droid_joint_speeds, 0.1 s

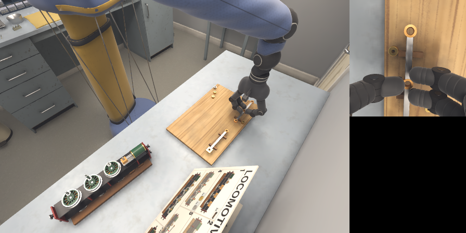R joints 87 31 -114 76 -64 3 -24, 885 -256 44, 1 1 -100, -94 35 -1, 4, tips 0 -15 159, 15 11 161, -15 12 160. Torso joints 919. Camera 819 -808 633, -27 55 -79, 92 39 -3

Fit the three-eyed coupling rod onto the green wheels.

[0.03, 0.01, 0.02, 0.03, -0.04, 0.01, 0.01, 1.00, 0.000, 0.000, 0.000, 0.000, -0.013, -0.013, 0.000, 0.000, 0.000, -0.001]
